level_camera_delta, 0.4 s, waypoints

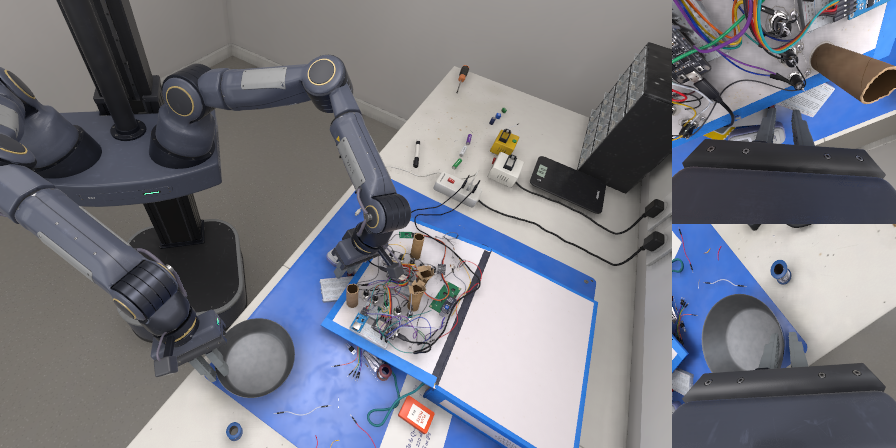R -144 714 200, 40 88 -27, -88 28 -39, 14. L 99 721 436, -24 97 1, -83 -19 -53, 22. Camera 749, 9 78 62, 99 -11 0

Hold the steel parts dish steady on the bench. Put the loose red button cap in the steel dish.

R502505499500500500486 L499508501500500500500
